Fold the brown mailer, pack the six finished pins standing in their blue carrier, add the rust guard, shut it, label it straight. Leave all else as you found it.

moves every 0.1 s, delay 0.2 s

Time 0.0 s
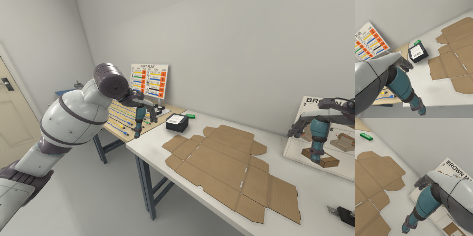C527 R614568336500600501533499594119t521486652i530630654m506630655e656568222 L463570368499600500467500406119t521513652i530370654m506370654e374589311 E520526

hold
R500498500 L500498500
R500494500e500492499 L500494500e500494500
R500488500e500485497 L500488500e500488499
R500482499e500479496 L499482500e499482498
R499478499e500476497 L500478499e500479498
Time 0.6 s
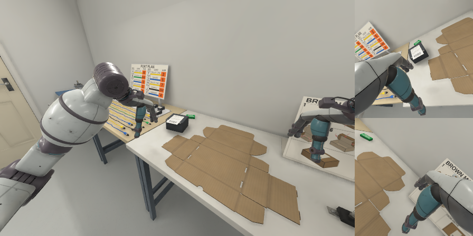C527 R614568336500600501533499594119t521486652i530630654m506630655e656569222 L463569369499600500467500406119t521513652i530370654m506370654e374590311 E520526

R499474500e500473498 L500474499e500476499
R500470500501500500500e499471499 L500471500501500500500e502474501
R500474500e499474498 L500474500e501476500
R501475500e499475499 L500475500e501477500
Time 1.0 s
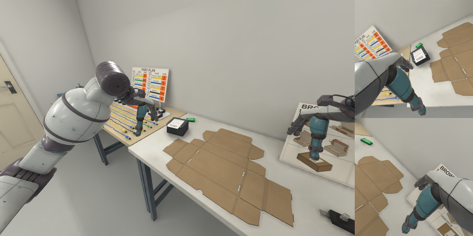C527 R615567338500600501533499594119t521486652i530630654m506630655e657567224 L463568371499600501467500406119t521513652i530370654m506370654e375590313 E520526

R500479500e499477499 L500478500e500478499
R500478500e499477499 L500478500e501478499
R500478500e499476499 L500478500e501478499
R500477500e499476499 L500478500e500478499
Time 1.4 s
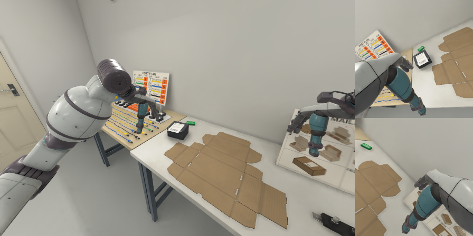C527 R616565340500600502533499594119t521486652i530630654m506630655e657566225 L464567373499600501467501406119t521513652i530370654m506370654e376589315 E520526

R500479500e499477498 L500479500e500479498
R500478500e499476498 L500478500e500478498
R500478500e499476498 L500478500e500478497
R500477500e499475497 L500478500e500477497
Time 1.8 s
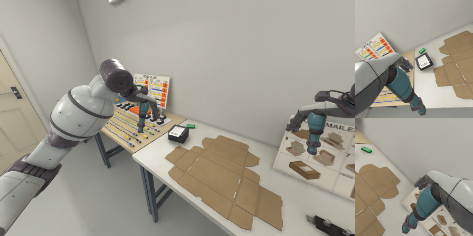C527 R616565342500600502533499594119t521486652i530630654m506630655e658564227 L465567375499600501467501406119t521513652i530370654m506370654e377588317 E520526

R500475500e499473497 L500475500e500475497
R500475500e498472496 L500475500e499475496
R500475499e498472496 L500475500e499474496
R500476500e498472496 L501476500e499475495
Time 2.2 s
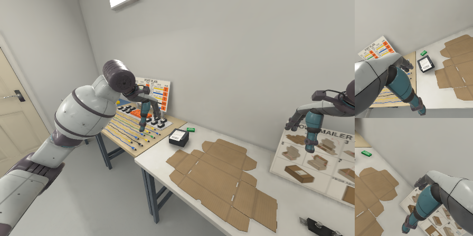C527 R618566345500600502533499594119t521486652i530630654m506630655e658564229 L466568378499600501467501406119t521513652i530370654m506370654e378588319 E520526

R500475500e498471495 L501475500e499474495
R500478500e497472495 L500477499e499475494
R500480500e497472494 L500480500e498476492
R500486500e497474492 L500486500e497478490
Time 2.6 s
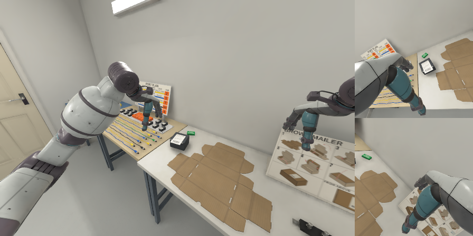C527 R619567350500600502533499594119t521486652i530630654m506630655e658563231 L468569382499600501467501406119t521513652i530370654m506370654e380589321 E520526

R500492500e497479493 L500491501e497483490
R501499500499500500500e498489495 L500498501e499492493
R500503501 L500502501499500500500
hold
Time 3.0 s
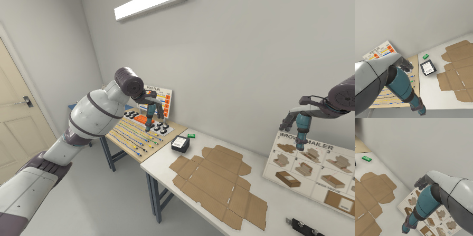C526 R621573355500600501533499594119t521486652i530630654m506630655e659565234 L469575388499600501467501406119t521513652i530370654m506370654e381591323 E520526

R500498501 L500498501
hold
hold
L500498499 B499501499
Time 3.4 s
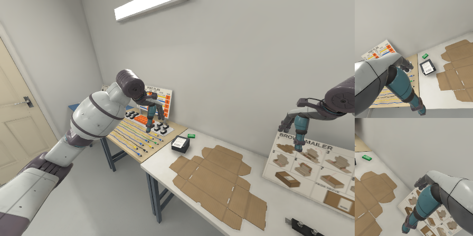C527 R621574355499600500533500594119t521486652i530630654m506630655e659565234 L469576387499600500467500406119t521513652i530370654m506370654e381592322 E520526

B497504496
B494510492
B491516487
B487521483
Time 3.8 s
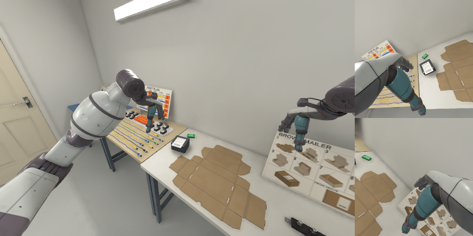C527 R621574355499600501533500594119t521486652i530630654m506630655e658565234 L469575387499600500467500406119t521513652i530370654m506370654e380592323 E520526

R497497499 B484526478
B482530475
B480534472
B479536470
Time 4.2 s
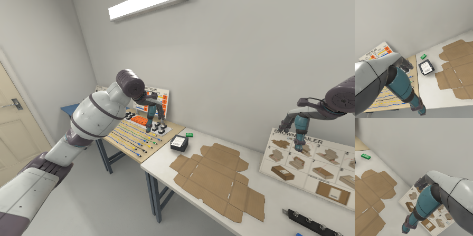C527 R621574355499600501533500594119t521486652i530630654m506630655e659565234 L469575388499600500467500406119t521513652i530370654m506370654e381592323 E520526

B478538468
B477539467
B477540468
B478539468
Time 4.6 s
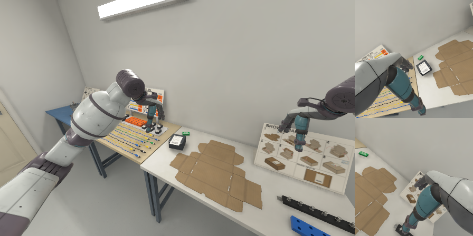C527 R621574355499600501533499594119t521486652i530630654m506630655e659565234 L469575387499600500467500406119t521513652i530370654m506370654e381592323 E520526

B479537470
B480534471
B482531474
B484527477
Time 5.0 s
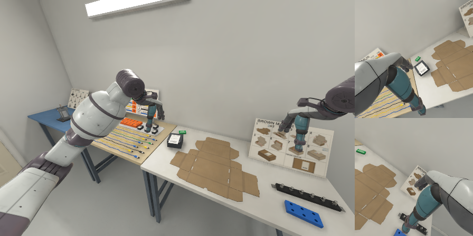C527 R621573355500600501533499594119t521486652i530630654m506630655e659565234 L469575387499600500467500406119t521513652i530370654m506370654e381592323 E520526

B487522482
B489516486
B493511491
B496506495
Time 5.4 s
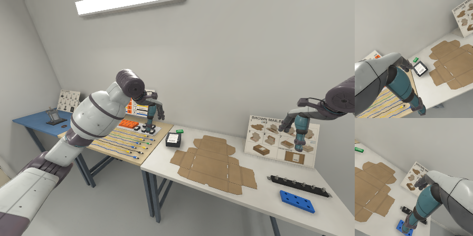C526 R621573355500600501533499594119t521486652i530630654m506630655e660565234 L469575388499600500467500406119t521513652i530370654m506370654e382592323 E520526

hold
hold
hold
hold
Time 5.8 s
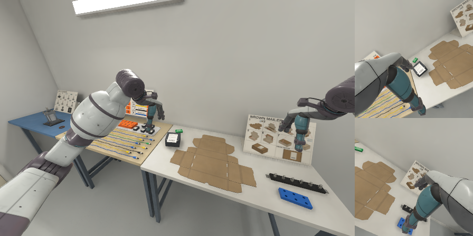C527 R621574355500600501533499594119t521486652i530630654m506630655e659565234 L469575387499600500467500406119t521513652i530370654m506370654e381592323 E520526

hold
hold
E488509
E461527
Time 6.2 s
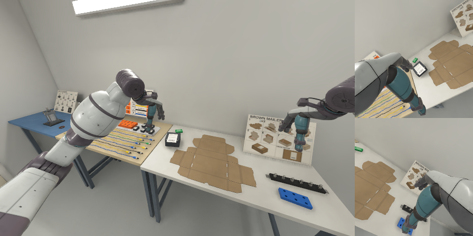C527 R621573355500600501533499594119t521486652i530630654m506630655e659565234 L469575387499600500467500406119t521513652i530370654m506370654e381592323 E520526

E430549
E408564
E407565
E429550
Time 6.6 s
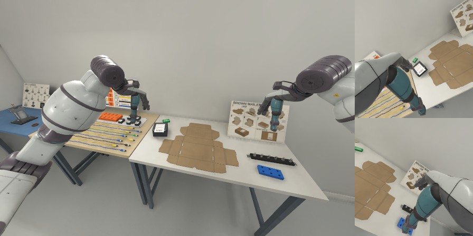C535 R590570379499600501512499599119t521486652i530630654m506630655e653561269 L435572378499600500488500401119t521513652i530370654m506370654e363588296 E507535

hold
hold
hold
hold
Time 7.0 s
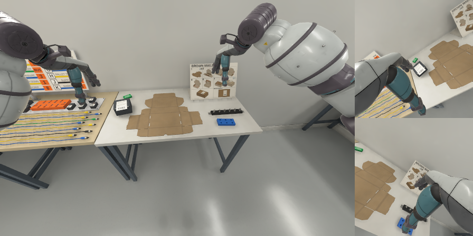C545 R551566398499600500488499599119t521486652i530630654m506630655e639557306 L401568360499600500512500401119t521513652i530370654m506370654e350584262 E493545

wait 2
R495501499499500503500 L500501501
R469505493491499517500t500503501i500497501m500496500 L503507508501501500500t500497501i500503501m500504500
R440509486483499533500t500507501i500493501m500493500 L506513515503503500500t500493501i500507501m500507500
R428504483477501542500t500510501i500490501m500490500 L507518520504504500500t500490501i500510501m500510500
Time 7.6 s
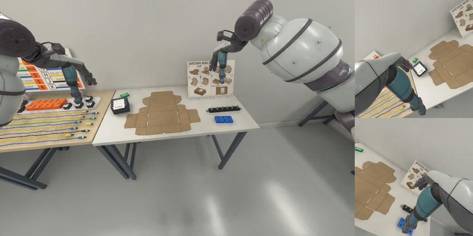C545 R548566398496600499487500599119t521486652i530630654m506630655e637559308 L400568359499600500513500401119t521513652i530370654m506370654e350585262 E493545

R431494483474503543500t500510500i500490500m500490500 L506518521504504500500t500490500i500510500m500510500
R440481485472505542500t500510500i500491500m500489500 L507517520504504499500t500490500i500509500m500511500
R447473488470507541500t500510500i500490500m500489500 L507516519504503499500t500490500i500510500m500511500
R457466494468509540500t500511500i500490500m500489500 L506516518504503499500t500489500i500510500m500511500
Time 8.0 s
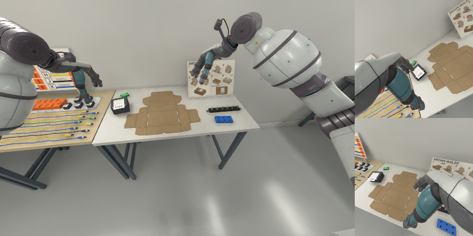C545 R518565389444577469482524595098t521499653i530617655m506618654e629572311 L403575367499600505508505400098t522501653i530383655m506382654e353589262 E493545

R465463501467510539500t500511500i500490500m500490500 L507517519504503500500t500489500i500510500m500511500
R474461510466511537500t500511500i500490500m500490500 L507518520504504500500t500489500i500510500m500510500
R482460517464511535500t500510500i500489500m500489500 L507517520504504500500t500490500i500511500m500510500
R491461524463511534500t500510500i500489500m500489500 L506517519504504500500t500490500i500511500m500511500
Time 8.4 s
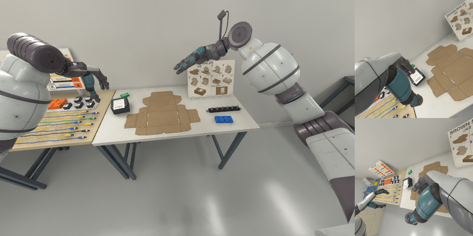C545 R500548387412519456471552581072t521512653i530604655m506604654e620585313 L405582376500600509503509400071t522488653i530396655m506396654e356594264 E493545

R497464530462511533500t500509500i500489500m500489500 L506517519504503499500t500491500i500511500m500511500
R505471537461511532500t500509500i500490500m500489500 L507517519505503499500t500491500i500511500m500511500
R511477543460511531500t500509500m500489500 L507516520505503500500t500491500i500506500m500511500
R516486548460511530500t500510500i500493500m500495500 L507517520504504500500t500490500i500506500m500505500
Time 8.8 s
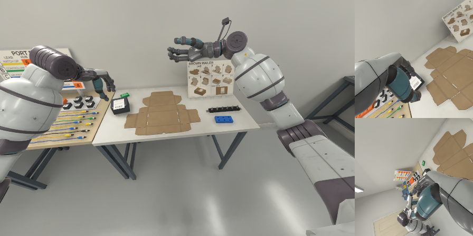C545 R497532396410466472456569557049t521523653i530591655m506592655e614592314 L408588383501599513498513401048t522477653i530409655m506409655e358597265 E493545

R520492551459510529500t500499500i500498500m500499500 L507517520504504499500t500501500i500503500m500501500
R523503553459510529500t501506498i500492498m500497499 L506518519504503499500t500494498i500509498m500503499
R526511553458510528500t500501500i500498500m500498500 L506517519504503500500t500499500i500502500m500502500
R527523552458510528500t500504500i500499500 L507517519504503500500t500499500i500501500m500501500
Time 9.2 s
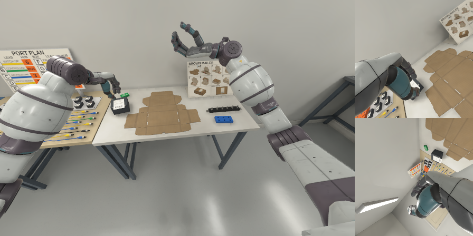C545 R503524417432428514432569524031t521532653i530583655m506583655e608599313 L410594391503598519493519402030t522468653i530417655m506417655e362601266 E493545

R528530550458509527500t500500501i500500501 L507516519505504500500t501490498i500506498m500503499
R527542547457509527500t501511498i500492498m500496499e523476500 L507517519504504499500t500500501i500499500m499500500
R526547543457509526500t500501500i500501500m500499500e531461503 L506517520504503500500t500499500i500499500m500501500
R524554536458508525500i500503500m500501500e533450504 L506516519504503500500t499503501i500496501m500499501
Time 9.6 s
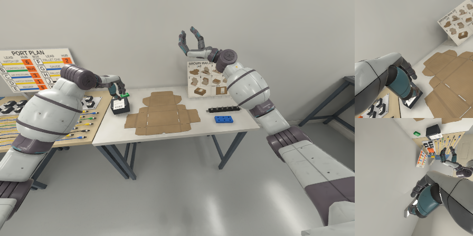C545 R517534443470435569408540498025t522535653i530580655m506581655e612596313 L413602401504597524488525404019t522462652i530424653m506421654e367605268 E493545

R522560530458507525500 L507517518504503500500
R519563523459508524500 L505515518504503499500
R516566516459508523500 L505517518504503499500
R513570509458507523500 L505518518504503500500
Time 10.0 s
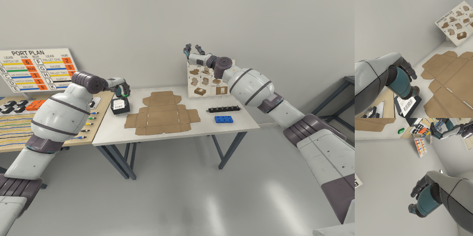C545 R526558459495479598400502495024t522536653i530580654m506581654e622577315 L416609409505596529483529406024t521465653i530420654m506420655e371608271 E493545

R510571502457507524500 L504518518504503500500
R503572494456507524500 L503520517
R498571486456508524500 L501521517
R493567478456507523500 L499521516
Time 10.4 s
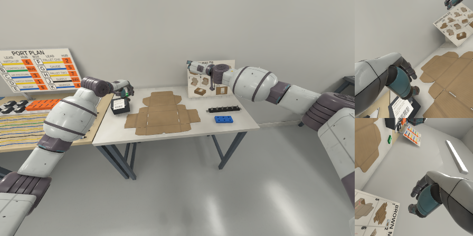C545 R531589461502536593406470514025t522536653i530581654m506581654e624557320 L418616416507594533479534408024t521465653i530420654m506420655e375611273 E493545

R489563471455507523500 L498521516
R486554467456507522500 L499521515
R483547463457507521500 L499520515
R487533470467505515500 L499516511
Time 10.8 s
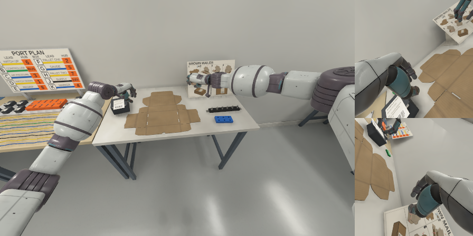C545 R527619450489582556421458545025t522536653i530581654m506581654e615538327 L417625423508594533479534408024t521465653i530420654m506420655e379612276 E493545

R493515484482502507500
R498504495
hold
L500500499
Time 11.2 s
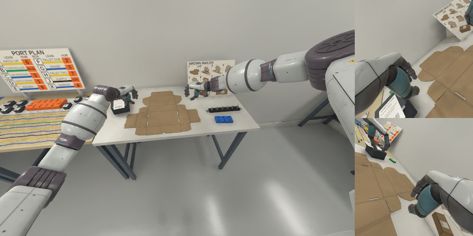C545 R523630439475594524431465564025t522536653i530581654m506581654e605527331 L417631427508594533479534408024t521465653i530420654m506420655e382613277 E493545

hold
L499501501
R498501500
L500500501
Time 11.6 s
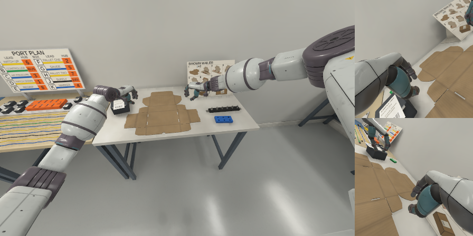C545 R522630439475594523431466564025t522536653i530581654m506581654e604527331 L417631427508594533479534408024t521465653i530420654m506420655e381613277 E493545

hold
hold
hold
hold
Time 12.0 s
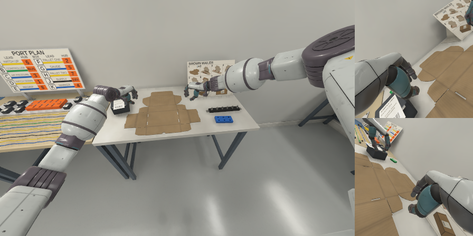C545 R522631439475594523431466564025t522536653i530581654m506581654e604527332 L417631427508594533479534408024t521465653i530420654m506420655e381613278 E493545

R499500500
R496500501501500501500
R492500503502501501500
R488500504503501501500
R485499505503501501500
R483500505504501502500
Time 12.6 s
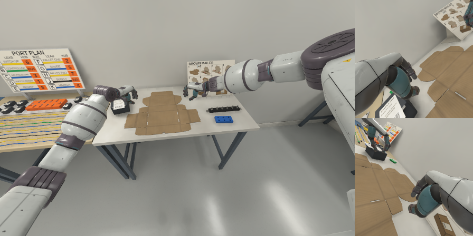C545 R519631440475593525432464564025t522536653i530581654m506581654e604529332 L417631427508594533479534408024t521465653i530420654m506420655e381613278 E493545

R481499507505502502500
R481500507505503501500
R481498507504503501500
R483498506504504501500
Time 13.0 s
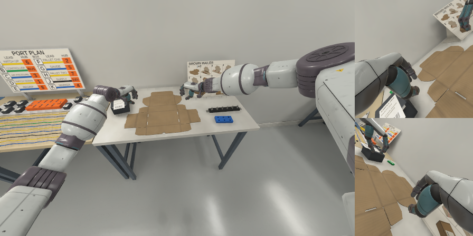C545 R511630443474591532434459563025t522536653i530581654m506581654e605538332 L417631427508594533479534408024t521465653i530420654m506420655e381613278 E493545

R486498506504504501500e505533497
R490500506502504500500e506536495
R494500505501503500500e506537494 L500500500
R498501503500503499500e507537492
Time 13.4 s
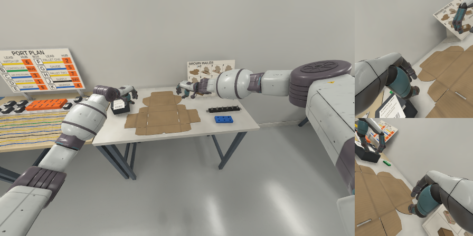C545 R506629445475590536437456565025t522536653i530581654m506581654e605546332 L417631427508594533479534408024t521465653i530420654m506420655e382613278 E493545

R502501502499503499500e507536491
R504501500498502498500e506535490
R508502498498500498500e506534489
R510502497497499499500e507532488
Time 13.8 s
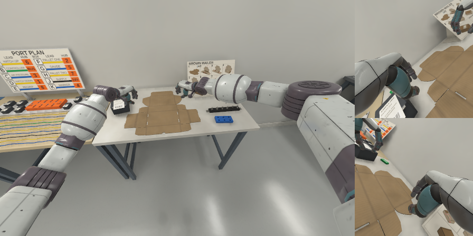C545 R505630446478591535440459568025t522536653i530581654m506581654e607559329 L417631427508594533479534408024t521465653i530420654m506420655e381613277 E493545

R514502496497499499500e507529488
R515502495496498500500e507527488
R516500494497497500500e507524488
R516501493497496500500e506522488
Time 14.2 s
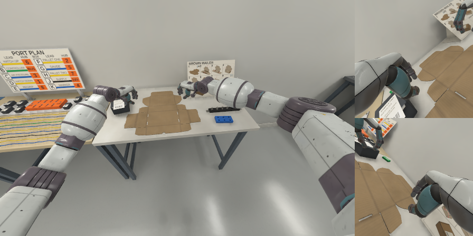C545 R511630444479593530437463569025t522536653i530581654m506581654e611575323 L417631427508594533479534408024t521465653i530420654m506420655e381613277 E493545

R515501493498496500500e505520489
R514500494498496501500e505517490
R513501493498496501500e504515491
R512500495e504512492
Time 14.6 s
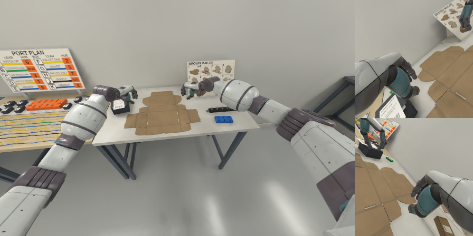C545 R517631441477594526434465566025t522536653i530581654m506581654e613583319 L417631427508594533479534408024t521465653i530420654m506420655e381613278 E493545

R510498496499498500500e503508494
R507501496499498500500e502506496
R504500499
hold
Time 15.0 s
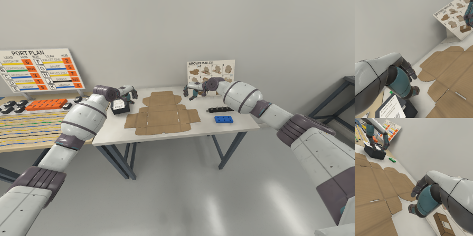C545 R521630439475594523431466564025t522536653i530581654m506581654e615587316 L417631427508594533479534408024t521465653i530420654m506420655e381613278 E493545

R500500500
hold
hold
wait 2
R501500500
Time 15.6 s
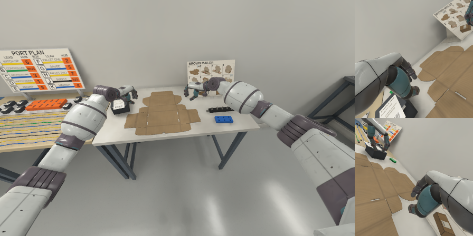C545 R521630439475594523431466564025t522536653i530581654m506581654e615587316 L417631427508594533479534408024t521465653i530420654m506420655e381613278 E493545

hold
R501500500
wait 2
R501515500 L499516499500501500500
R502530499500499501500 L498531498
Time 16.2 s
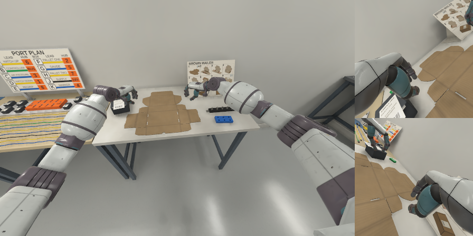C545 R522630439475594523431466564025t522536653i530581654m506581654e615587316 L417631427508594533479534408024t521465653i530420654m506420655e381613278 E493545

R503542499 L498543497
R503537500 L498538498
R501526500 L499527498
R500516499 L499516498
